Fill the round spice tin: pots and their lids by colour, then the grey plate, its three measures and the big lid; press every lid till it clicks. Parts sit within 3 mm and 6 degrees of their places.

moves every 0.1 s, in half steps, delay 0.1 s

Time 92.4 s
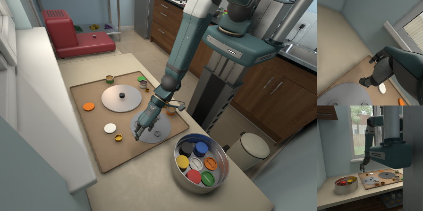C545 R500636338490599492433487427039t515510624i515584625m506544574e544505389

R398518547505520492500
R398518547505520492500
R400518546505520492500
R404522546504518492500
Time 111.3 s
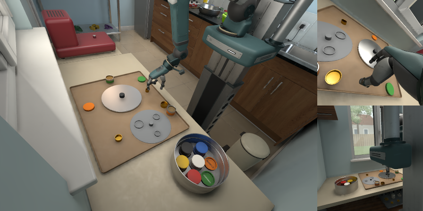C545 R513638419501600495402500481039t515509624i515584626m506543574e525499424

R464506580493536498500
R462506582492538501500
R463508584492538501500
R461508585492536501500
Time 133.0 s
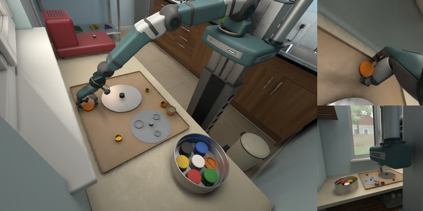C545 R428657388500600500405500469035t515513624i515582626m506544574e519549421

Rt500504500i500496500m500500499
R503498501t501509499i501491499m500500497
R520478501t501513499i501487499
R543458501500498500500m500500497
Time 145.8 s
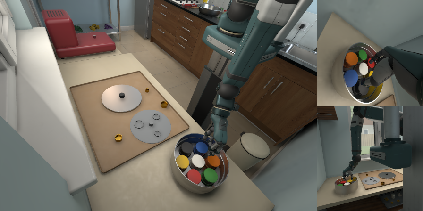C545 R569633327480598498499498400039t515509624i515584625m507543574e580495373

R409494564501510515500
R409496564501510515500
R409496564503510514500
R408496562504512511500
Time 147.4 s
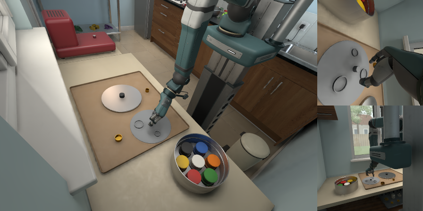C545 R512644366456589512474500403039t515509624i515584625m507543574e541507390

Rt500506500i500494500
Rt500512500i500488500
R500502500t500512500i500488500
Rt500510500i500493500
Rt500502500i500495500
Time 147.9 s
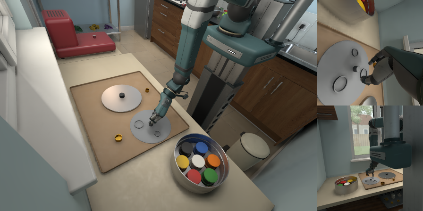C545 R512644366456589512474500403028t515516624i515576626m507543574e541508390

Rt500501500
Rt500502500i500497500
Rt500503500
Ri500495499
R500502500t500502500i500499500
R502520499
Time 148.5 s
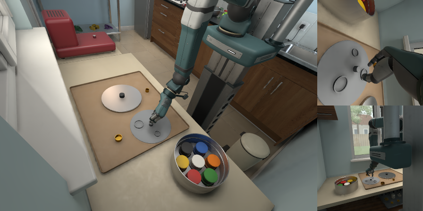C545 R512645366456589512474500403017t515524624i515568625m507543574e541508390

R502538499i500502500
R499546498
R499542498
R500532500
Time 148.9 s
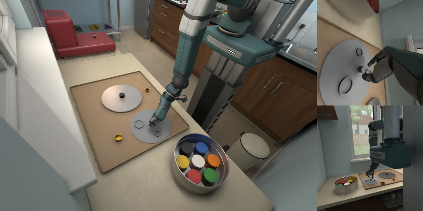C545 R513650366456589512474501403016t515525624i515568625m507543574e540514389

R501520502
R500510500
hold
hold
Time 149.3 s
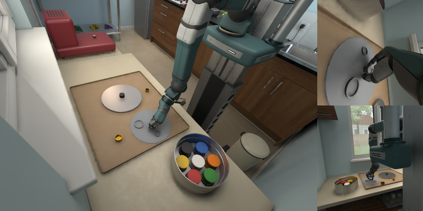C545 R512656366456589512474500403016t515525624i515568625m507543574e539519388

hold
R500498500t500505500i500496500
hold
R503498501
Rt500504500i500496500
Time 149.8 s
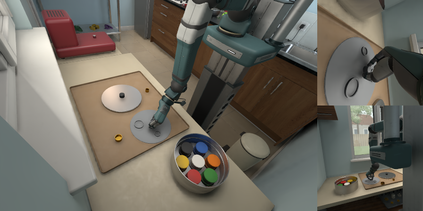C545 R512656366456589512474500403011t515529624i516565625m507543574e539519388

Rt500504500i500496500
Rt500499500i499500500
Rt501507498i501493498m500500499
Rt502516495i503485495m500500497
Rt502522492i503479492
R498498501m500500497
R497494499497508493500t502521493m500500497
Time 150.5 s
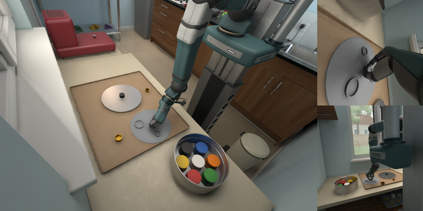C545 R513656366456589512474500403007t515531624i516563625m507544571e539519388

R496490500494518483500i504479492m500500497
R494490500490530474500m500500497
R494492500487538471500m500500497
R494494500484542470500
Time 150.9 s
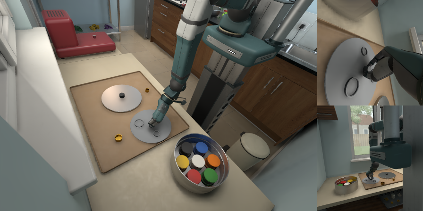C545 R512654366467594513463500407006t515532624i516563625m507544568e539516389

R494496502483542472500m500500497
R494496502482542475500
R495498504480544475500
R495500504479544478500m500501498
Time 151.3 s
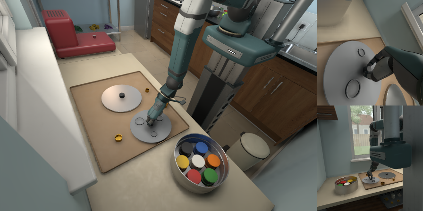C545 R512654366490599508437500422006t514532624i516563625m507544565e538513391

R495500504477544479500
R498500505476544481500
R498500507472544483500
R500500506471544485500
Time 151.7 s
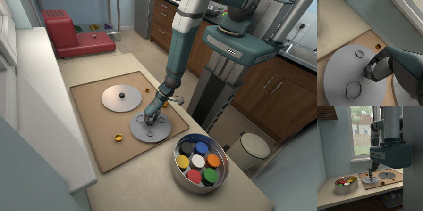C545 R512654367505600492416500445007t514532624i516563625m507545563e536514393

R500502506469542486500
R500506506468540488500
R500508506467538491500t505520493
R502508506470532494500
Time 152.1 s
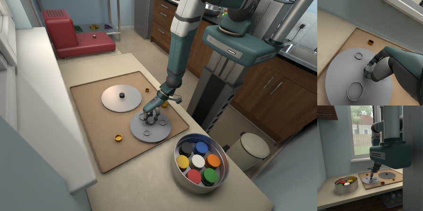C545 R512654367509595469404500473006t513532624i517563625m507545563e534517394

R502508506477522496500
R501506502487512499500
R500502500
hold
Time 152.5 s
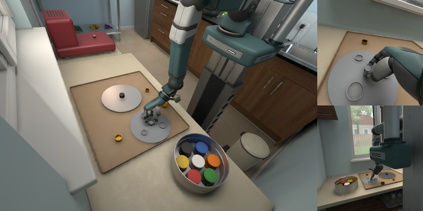C545 R512655367505588453401500490007t514532624i517563625m507545563e533523394

hold
R500500500t503511497i501489497
R497502499t499500500i500499500
Rt500498500i500502500
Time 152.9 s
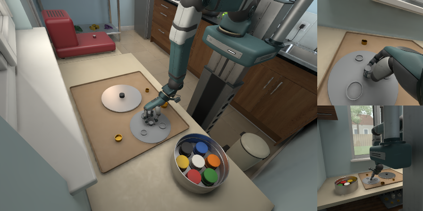C545 R512655367505588453400500490007t515532624i516563625m507545563e533523394

R499500498502498499500t500496500i501504500
R501500497511490502500
R499498496521480505500i500502500
R498498494531468508500t500497500m500500501
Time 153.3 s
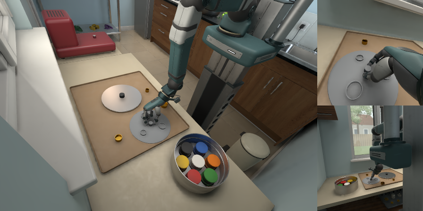C545 R511656367506589455401500487012t515529624i517566625m507545563e533522394

R499496492536458510500
R501498491537452512500i499500500m500499505
R502498493535452515500i499501500m500499505
R502498495532450518500m500500506
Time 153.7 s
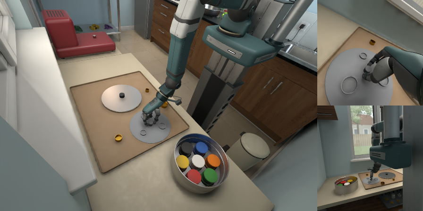C545 R511656367508598479408499461015t515526624i516567625m507544564e534517394

R504498492529450521500m499500506
R506500493527450522500m499500505
R507500495526450524500m500499503
R505500496523450528500m500500502
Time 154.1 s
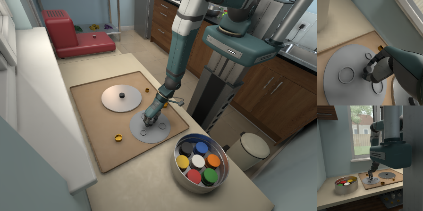C545 R512656366497600502428499431015t515526624i516568625m506544572e536515392

R507502497522450530500
R508502499519450533500
R508502499517454534500
R506502500511464530500
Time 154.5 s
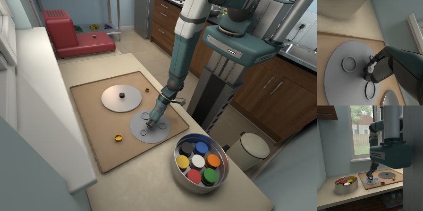C545 R512656366477596512453500412015t515526624i516568625m506543574e538516390

R506502500507474523500
R504502500503486514500
hold
hold
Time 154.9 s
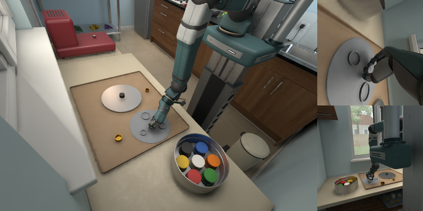C545 R512656366455588511475500403015t515526624i516568625m506544574e539519388

R497498499t500504500i499495500
R496498500
R496498500i500495500
Rt500503500i500494500
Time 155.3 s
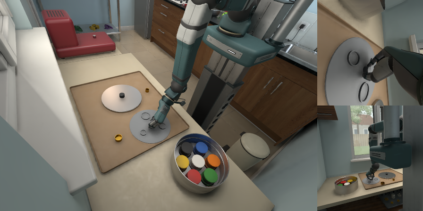C545 R512656366454588511475500403010t515529624i515565626m506544574e539519388

Rt500499500i500498500
Rt501507498i501492497m500500499
Rt502516495i503485494m500500497
Rt502522493i503480492
Ri503481493m500500497
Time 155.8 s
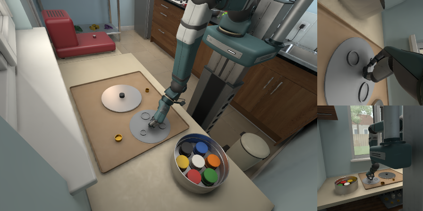C545 R512656366455588511475500403008t515529624i516561625m506544573e539519388

R500498500499502498500t502521493m500500497
R498494501499508492500m500500497
R496490501496518482500m500500497
R494490500490528474500
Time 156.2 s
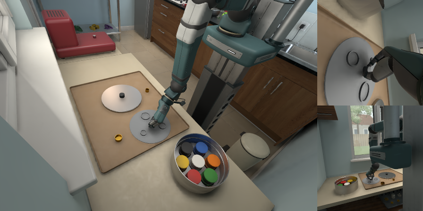C545 R512655366457589512473500404007t515530624i515561625m506544569e539518389

R494492500487536471500i504480492m500500497
R494494500484540470500
R494496502482542470500
R494496502481544473500m500500497
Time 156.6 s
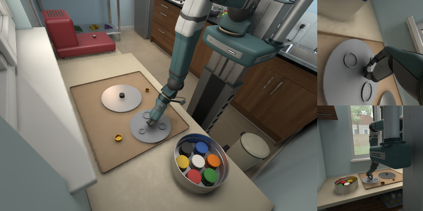C545 R511654366475596512455500411007t515531624i516561625m506544566e538514391

R494498502480544475500
R495500504479544478500
R496500506477544479500t506520493m500501499
R498500505476544481500
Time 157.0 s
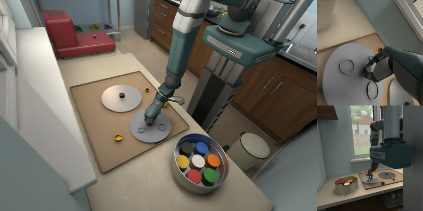C545 R511654366498600502426500432007t513531624i518561625m506544563e537513393

R498500505475542484500
R498500505473542485500
R500502506471542485500t507520493
R501504508468542488500
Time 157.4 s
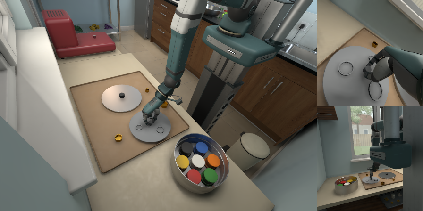C545 R511654367508598483409500458007t513531623i518561625m506545563e535515394

R503508507467540491500
R502508506470532494500
R501510504477522496500
R501506502487512499500
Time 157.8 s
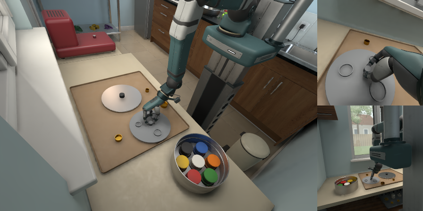C545 R511655367507591459401500484007t515531624i518561625m506545563e533520395

R500502500496504500500
hold
Rt506520493i501481493
R500500500498502501500
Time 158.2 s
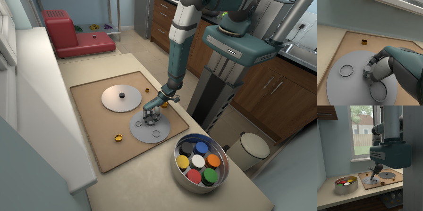C545 R511655367505589454401500489007t516531624i518561625m506545563e533522395

R503500501491506499500
R503502501485512499500
R503502503480516499500
R501502504478516500500
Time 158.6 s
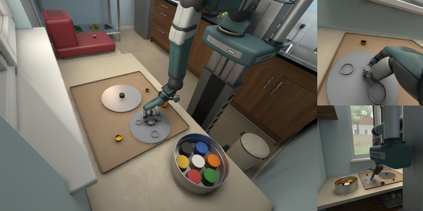C545 R511655367503586449400500493007t517531624i516561625m506545563e532524395

R501500502487510499500
hold
hold
R502500499
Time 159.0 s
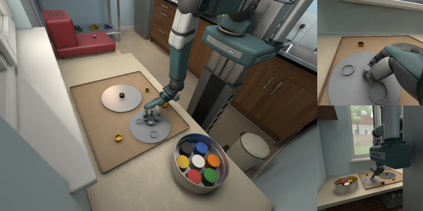C545 R511655367500581442400500501007t517531624i516561625m506545563e532527395

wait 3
R502500499
Rt503521493
hold
hold
R501494497506494500500
R500488496517486500500
R498478494522482500500
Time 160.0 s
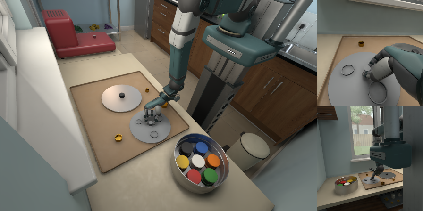C545 R511655367501583444400500498007t517531624i516561625m506545563e532526395

R500472496522482500500
R500466496515486501500t501520493
R500460496509490501500
R505442496504494500500
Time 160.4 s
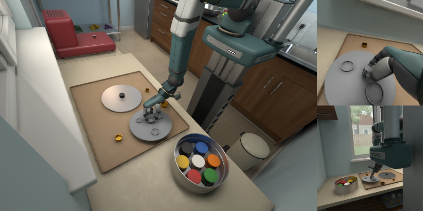C545 R511649367506590456401500487007t518531624i515562625m506545563e534517395

R509424490500496500500
R526418473500490500500
R545424455500484500500
R562446438500478500500
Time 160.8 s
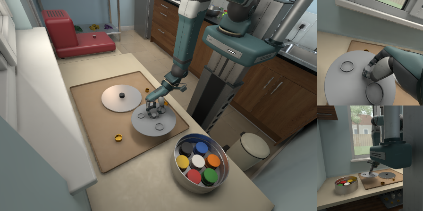C545 R514635364508590458402500481007t518531624i515562625m506545563e538502396

R571466428500476500500
R578484424499474498500t499520493
R581494421499474498500
R581498421500474500500
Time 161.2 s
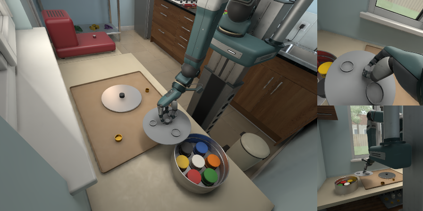C545 R529628350515590460406500465007t517531624i515562625m506545563e550494390

R581498421500474500500
R582498422500474500500
R582500422500474500500
R582502422500476500500
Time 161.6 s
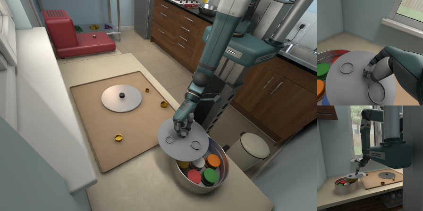C545 R543628336521591463413500450007t516531624i515562625m506545563e561495381

R580504423499478498500
R568510436497482499500
R551516453498486501500
R527512475
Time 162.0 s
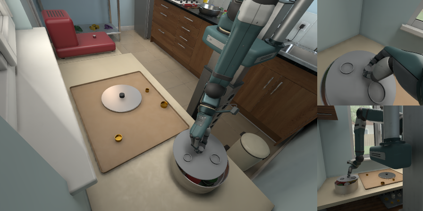C545 R560630320527590467423500436007t516531624i515562625m506545563e571497375

R510504492
hold
R503500501500500500500
hold
